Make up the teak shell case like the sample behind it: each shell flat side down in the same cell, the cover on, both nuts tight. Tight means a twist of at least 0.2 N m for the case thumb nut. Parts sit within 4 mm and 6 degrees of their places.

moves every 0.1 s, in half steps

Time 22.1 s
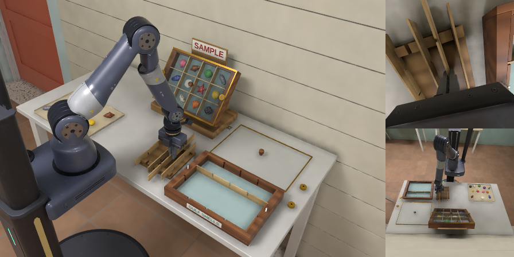C538 R486754530500600500583500445003e462616518

R503432495500496500500
R506416490500492500500
R517428477500484500500
R528456464500472500500
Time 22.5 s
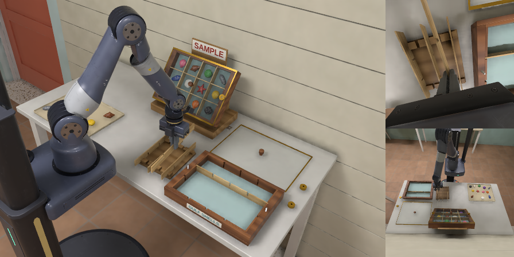C538 R488739527500600500588500453003e453606511

R537480456500466500500
R538494454500464500500
R538498452500462500500
R539500451500462498500
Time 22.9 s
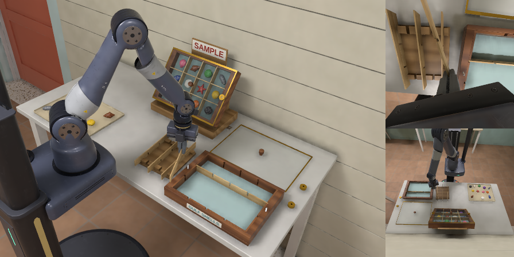C538 R496738517499600501598501479003e455606504

R539500449498462499500
R539500449498462499500
R538498452500464500500
R538498454500464500500
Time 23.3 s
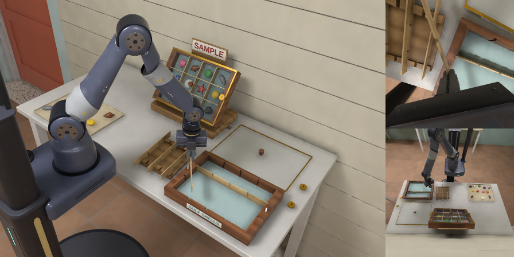C538 R505738507499600500600501507003e459608498

R538500452500462500500
R538500452500462498500
R538498452500462498500
R538498452500462498500
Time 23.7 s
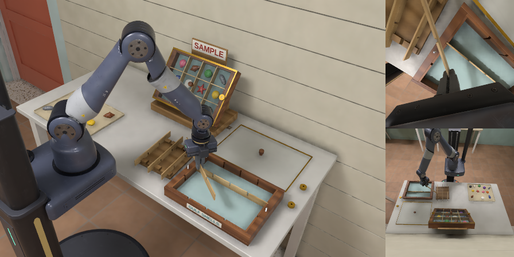C538 R512738497500600501595500531003e463610492

R538500452498464500500
R538500452498464500500
R538498452500462500500
R538498452500462498500
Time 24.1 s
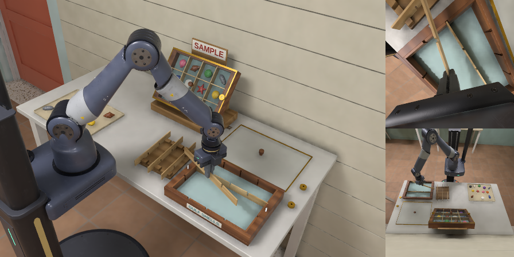C538 R522738486499600501580500559003e467614486

R538498452500462498500
R538502454500464498500
R531512459500468500500
R523524470500476500500
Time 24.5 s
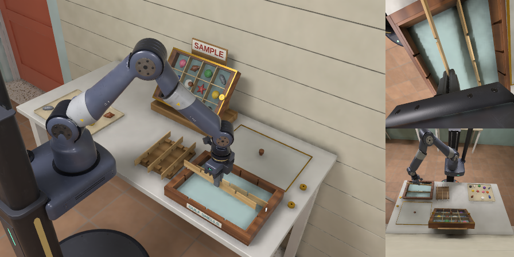C538 R529740476499600501563500578003e471618481

R514528482500486500500
R504526493
R500514500
R498504500500500498500
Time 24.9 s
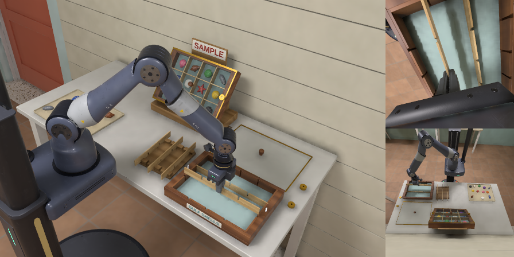C538 R531744475500600501560500580003e475622480

hold
hold
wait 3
R499498502
hold
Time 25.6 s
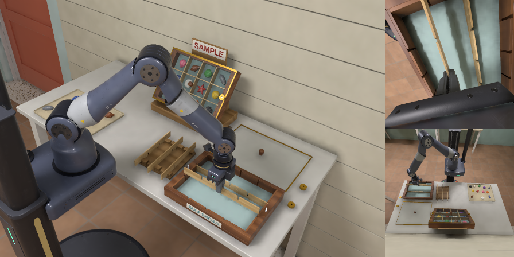C538 R531744475500600501560500580003e475622480

hold
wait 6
R498506500501500504500
R496514501503500505500
R496516501
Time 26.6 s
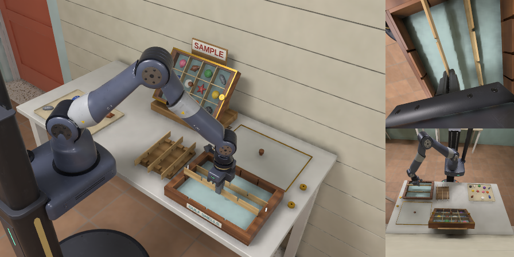C538 R530746475497600502560500580003e476624479

R498512500
R500506500
R501504498498500499500
R500506498
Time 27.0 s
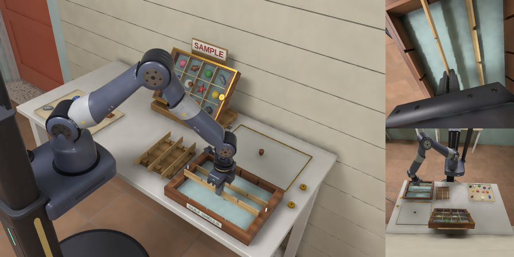C538 R531748475498600501560500580003e477625479

R498510500497500497500
R498516500
R498524500
R498526500
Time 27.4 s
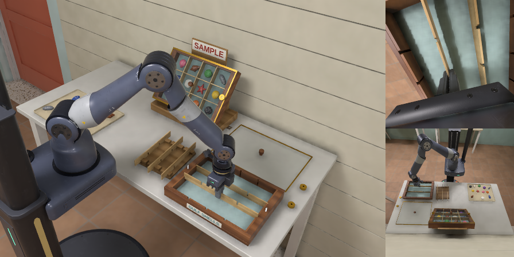C538 R530752475499600500560500580003e478627480

R498524500
R498516500
R498510500
hold
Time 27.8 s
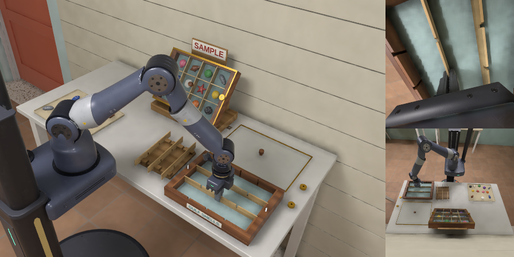C538 R530756475499600500560500580003e480630480

hold
hold
R498498500500500500513
hold
hold
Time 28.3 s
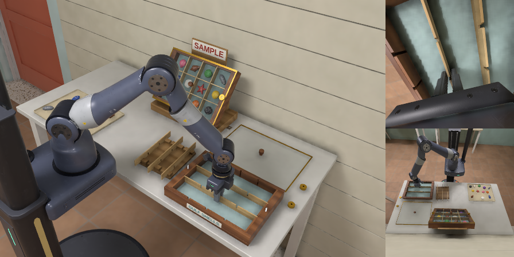C538 R530756475499600500560500580016e480630480

hold
R500488500
R500470500
R493450504500502500500
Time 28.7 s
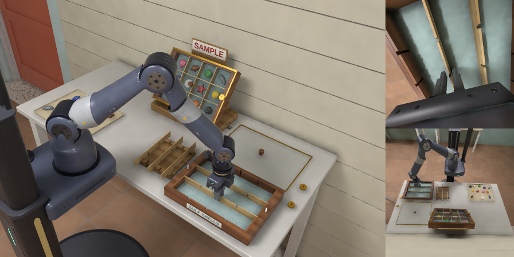C538 R530752475499600500560500580016e479628480

R484436510500508500500
R471444524500518500508
R454470538500528500500
R440490550500534500500
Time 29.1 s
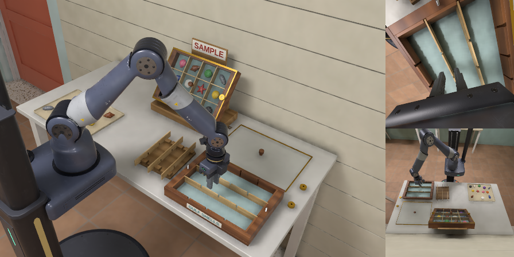C538 R523743482499600500572500570024e471618483

R435498553500538500500
R435500555500538500500
R435500555500538500500
R435500553500538502500
